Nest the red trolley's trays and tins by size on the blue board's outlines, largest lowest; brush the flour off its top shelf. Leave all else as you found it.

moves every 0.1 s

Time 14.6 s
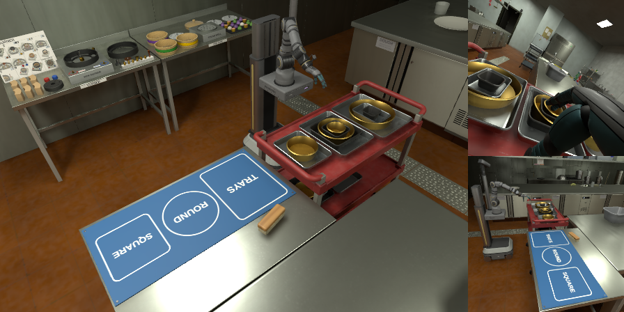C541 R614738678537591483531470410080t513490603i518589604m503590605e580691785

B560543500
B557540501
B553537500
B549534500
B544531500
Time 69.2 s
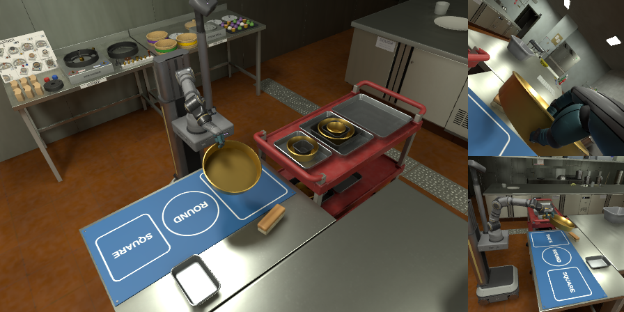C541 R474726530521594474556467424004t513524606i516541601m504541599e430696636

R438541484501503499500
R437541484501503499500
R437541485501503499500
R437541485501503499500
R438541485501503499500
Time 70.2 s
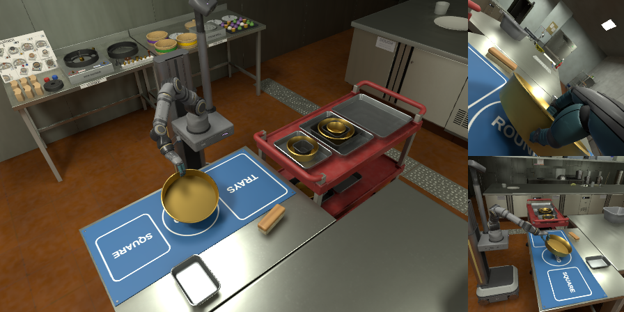C541 R432756521522595477550469419003t513524606i516541601m504540599e412706627

R492535500503501503500
R497535503508501507500
R498536504513501510500
R499538504516502513500
R499538503517503514500
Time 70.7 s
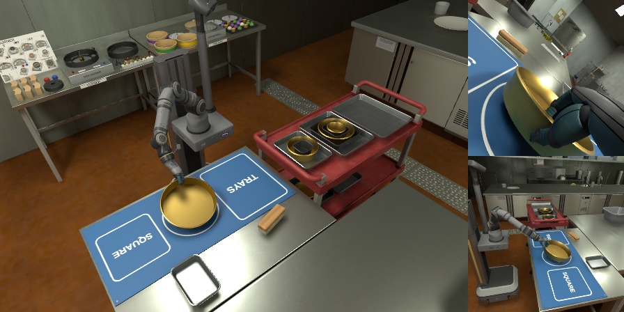C541 R428770521515598485551479416002t512525606i516539600m504539598e413709623

R500535502514503512500
R500531501510503509500t499515496
R501526500507502506500t499513496
R501522500504502504500t499512496
R501515500t499511497i500494496
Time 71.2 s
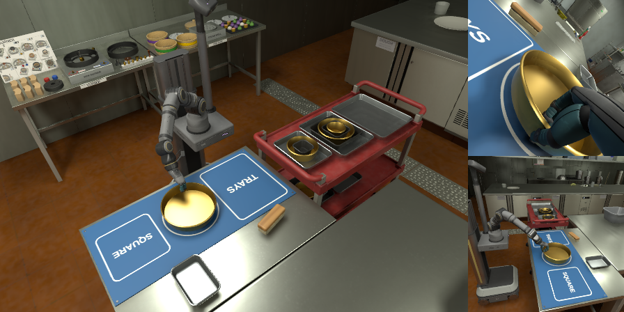C541 R428783523503600501549500413000t512525606i517536598m504536596e418712617

Rm500496497
Rt499511497
hold
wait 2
Rt499506499i500497499m500498499
R500498499t500500501i500500501m500500501
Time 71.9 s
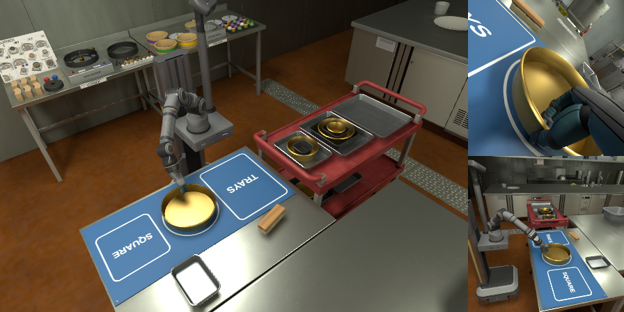C541 R428786523501600503548502412000t512524606i517535597m504535595e418713617

Rt500499500i500501500m500501500
R500496499t500499500i500502500m500502500
R500489500t500498499i500503500m500503500
R500480500t500497499i500503500m500503500
R500469501t500495499i500512504m500511505
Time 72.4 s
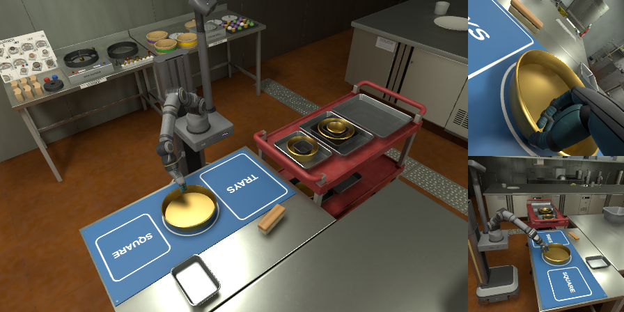C541 R428782522501600502548501412005t512520605i517539598m504539596e418712617

R500461502500499500500t501498499i500514506m500514507
R500449505500497500500t501500499i501514506m500515507
R499439508499495501500i501510504m499511505
R499430512499493501500t500502500i500506502
R498428514498492501500i500504501m499504502
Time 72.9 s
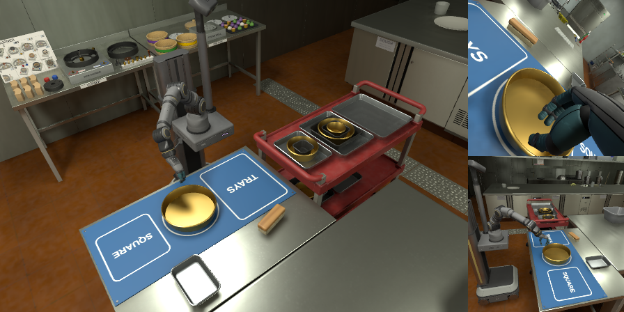C541 R427762525501600501552501415023t513520605i518556605m503556604e420707621

R498435513498492501500m500502501
R498447511499493500500
R499465507i500501500
hold
R500492502500499500500
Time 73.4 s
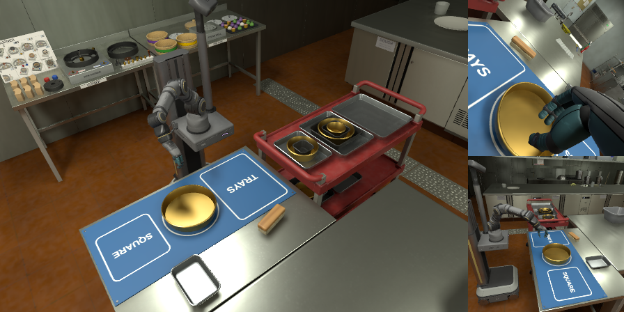C541 R427746528500600500558500419024t513521605i518557605m504557605e420705625

hold
hold
R501500500
hold
hold
R501500499
R501500499
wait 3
B500501500
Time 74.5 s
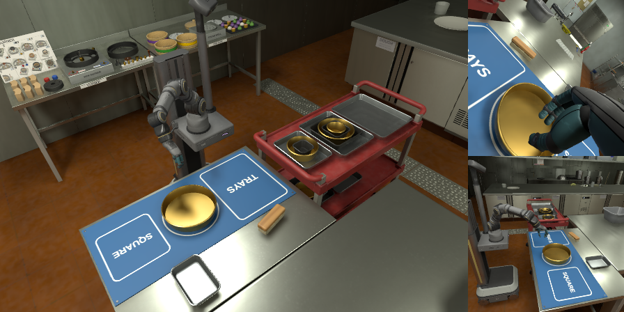C541 R427745528500600500558500419024t513521605i518558605m504557605e420704625

B500505500
B500511500
B500518500
B501524500
B501529500
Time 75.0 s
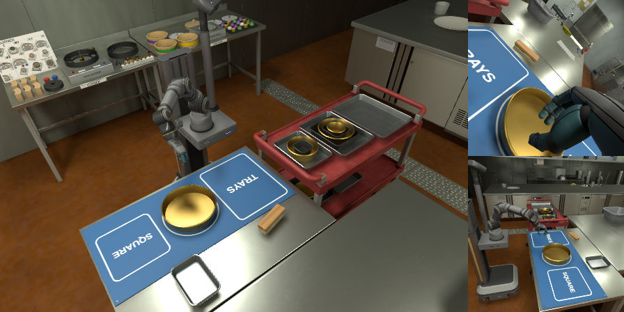C541 R433745533500600500558500419024t513521605i518558605m504557605e425705628

B501535500
B500541500
B500546500
B501551500
B501556500
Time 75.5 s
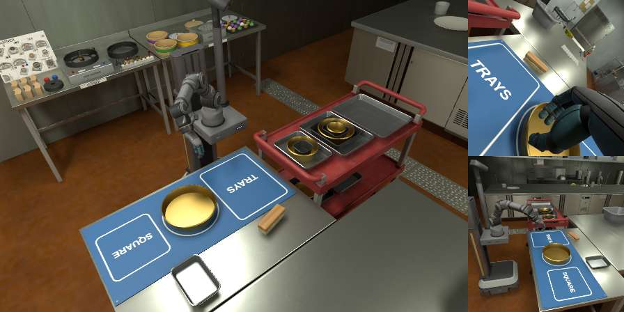C541 R449745544500600500558500419024t513521605i518558605m504557605e442704640

B501561500
B501564500
B502568500
B502571500
B501574499
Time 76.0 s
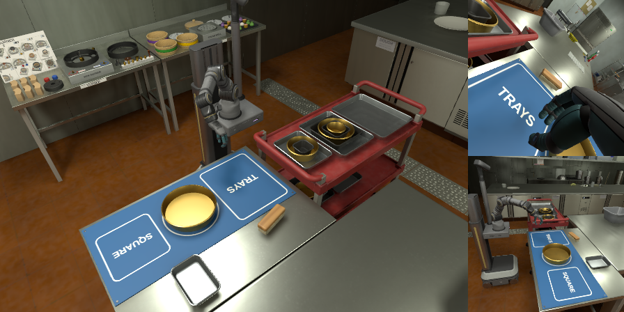C541 R478746564500600500558500419024t513521605i518558605m504557605e469704659

B501577499
B501579500
B502580500
B502581500
B502582500
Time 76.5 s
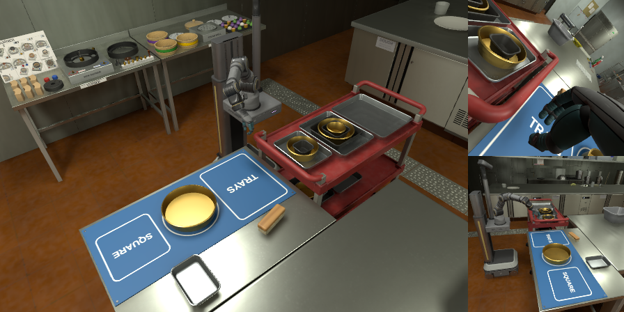C541 R510746587500600500558500419024t513521605i518558605m504557605e500704681

B501582500
B501581500
B501580500
B501579500
B501578500
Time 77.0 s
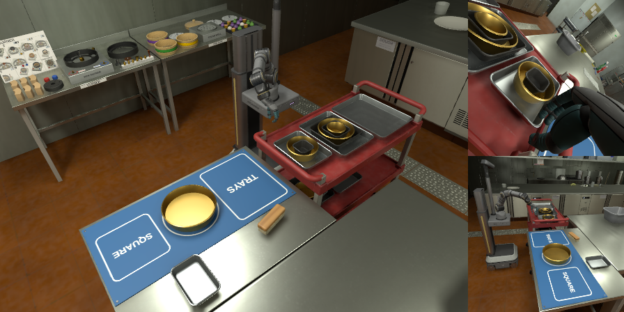C541 R543745610500600500558500419024t513521605i518558605m504557605e533704705

B501575500
B502572500
B502569499
B501566499
B501562500
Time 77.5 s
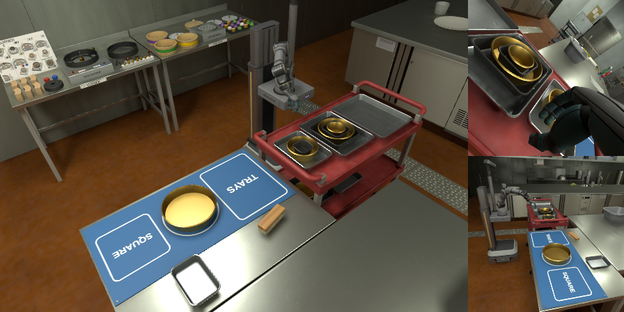C541 R571745630500600500558500419024t513521605i518558605m504557605e562704725

B501557500
B501553500
B501548500
B501543500
B501537500
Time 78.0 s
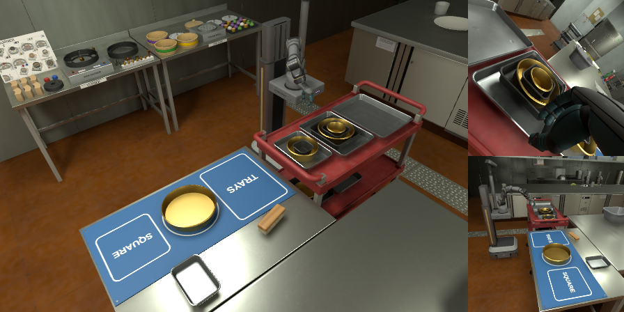C541 R589745643500600500558500419024t513521605i518558605m504557605e583704740

B500531500
B500525500
B500519500
B500513500
B500507500
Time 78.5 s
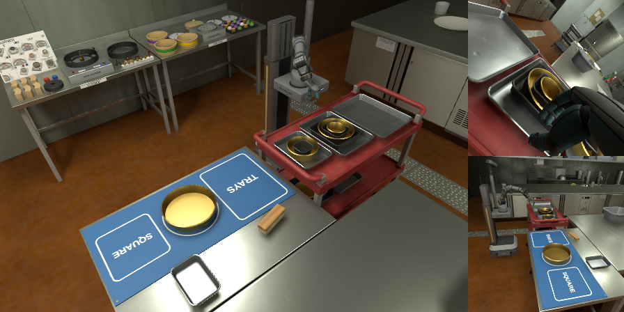C541 R599745650500600500558500419024t513521605i518558605m504557605e592704747

hold
hold
hold
hold
hold
B501504500
